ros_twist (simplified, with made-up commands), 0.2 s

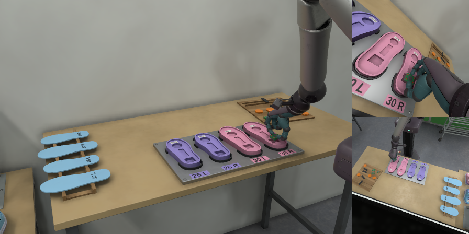R 489 32 37, 0 0 -100, 100 1 0, 11, tips 18 28 107, 18 65 108, 6 44 64, -10 41 58, -22 41 52. Base. Camera -315 741 555, 85 -35 -40, -39 -92 -1

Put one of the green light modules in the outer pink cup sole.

twist: {linear: {x: 0.000, y: -0.001, z: -0.005}, angular: {x: 0.00, y: 0.00, z: 0.00}}
gripper: {position: 0.000}
thumb: {thumb_x: 0.000, thumb_y: 0.000, thumb_z: 0.000}
index: {index_x: 0.000, index_y: 0.000, index_z: 0.000}
middle: {middle_x: 0.000, middle_y: 0.000, middle_z: 0.000}
ring: {ring_x: 0.000, ring_y: 0.000, ring_z: 0.000}
little: {little_x: 0.000, little_y: 0.000, little_z: 0.000}
cmd_vel: {linear: {x: 0.000, y: 0.000}, angular: {z: 0.00}}
